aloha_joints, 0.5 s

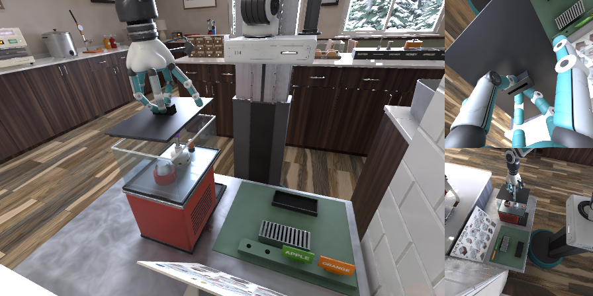R joints 16 30 104 2 49 -17, 559 -131 398, -4 4 -100, 100 0 -4, 18, tips 0 -18 146, 90 -29 145, 9 14 146, -9 14 146, -100 -33 140. Torso joints 847. Base. Camera 976 197 576, -79 -32 -53, -35 93 -4
[0.274, 0.516, 1.820, 0.043, 0.853, -0.302, 0.11, 0.000, -0.018, 0.146, 0.090, -0.029, 0.145, 0.009, 0.014, 0.146, -0.009, 0.014, 0.146, -0.100, -0.033, 0.140, 0.847, 0.000, 0.000, 0.000]

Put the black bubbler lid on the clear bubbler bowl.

[0.252, 0.534, 1.828, 0.055, 0.828, -0.297, 0.02, 0.000, 0.003, 0.132, 0.090, -0.030, 0.145, 0.003, -0.006, 0.134, -0.004, -0.005, 0.135, -0.100, -0.033, 0.140, 0.847, 0.000, 0.000, 0.000]
